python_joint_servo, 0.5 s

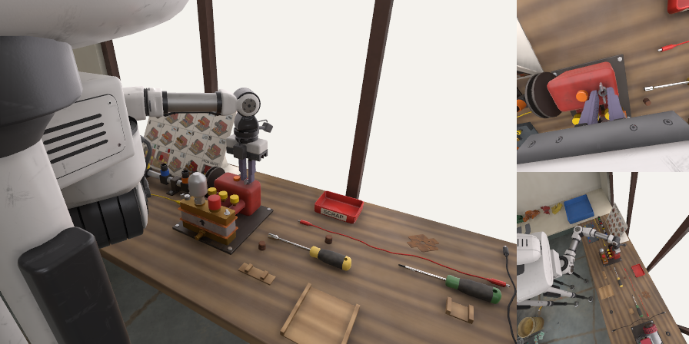R joints -61 96 93 105 85 85 138, 727 74 128, 0 0 -100, -3 -100 0, 16. Torso joints 659. Base. Camera 51 -349 567, 77 44 -47, 49 -87 0
arm.servo_j([-1.068, 1.681, 1.624, 1.840, 1.481, 1.491, 2.405])
arm.gripper.move(0.016)
torso.move(0.659)
base.move(0.000, 0.000, 0.000)

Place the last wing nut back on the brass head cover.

arm.gripper.move(0.000)
